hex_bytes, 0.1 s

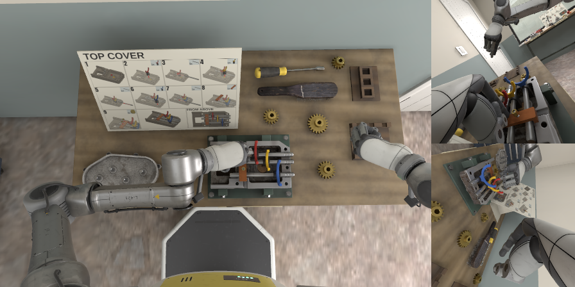R 386 857 189, 16 68 72, -98 2 20, 6, tips 16 35 134, 17 67 136, 7 47 80, -11 44 71. L 70 961 125, 33 94 8, -89 33 -31, 0, tips 22 -48 87, 18 -54 135, 6 -47 80, -11 -43 72. Base. Camera 1051, -1 98 18, 100 1 0

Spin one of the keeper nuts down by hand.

8017FF7FC800800800EFC8008008008008008008008008008008008007E58217EE800800800FFF800800800800800800800800800800800800800800800
